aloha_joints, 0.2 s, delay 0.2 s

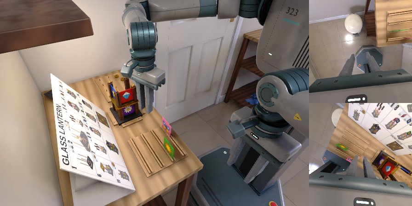R joints 78 42 -80 117 83 -96 48, 532 -185 181, 0 0 -100, 45 -89 0, 22. L joints 87 38 -94 138 84 -88 104, 407 141 178, 0 0 -100, 6 -100 0, 46. Torso joints 760. Base. Camera 719 265 630, -33 -67 -66, -90 45 -1
[1.526, 0.661, -1.648, 2.400, 1.468, -1.531, 1.807, 0.36, 1.366, 0.727, -1.397, 2.044, 1.449, -1.670, 0.833, 0.17, 0.760, 0.000, 0.000, 0.000]

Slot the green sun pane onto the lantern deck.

[1.526, 0.662, -1.647, 2.401, 1.468, -1.531, 1.807, 0.36, 1.358, 0.658, -1.424, 2.060, 1.428, -1.661, 0.567, 0.17, 0.760, 0.000, 0.000, 0.000]
